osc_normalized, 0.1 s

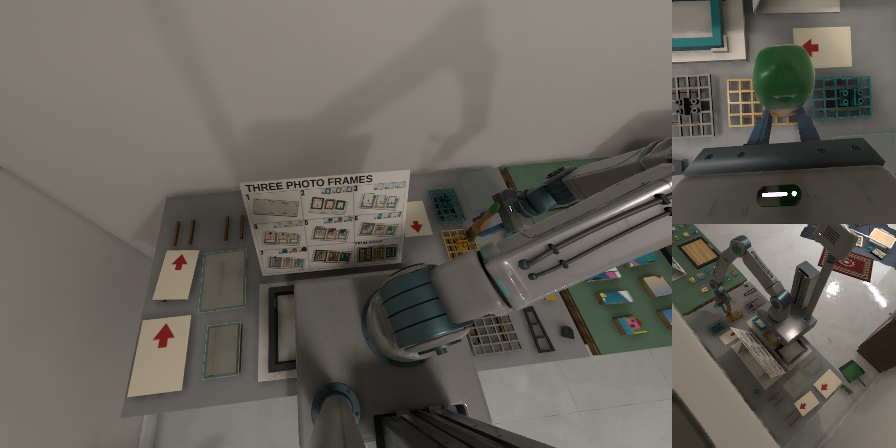R 309 -309 90, 5 44 -89, 100 3 7, 35. Base. Head -6 62. Camera -12 144 797, 47 -5 -88, -10 -99 0

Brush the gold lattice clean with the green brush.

[-0.148, -0.004, -0.007, 0.000, 0.000, 0.000, 0.55, 0.000, 0.000, 0.000, 0.000, 0.000]
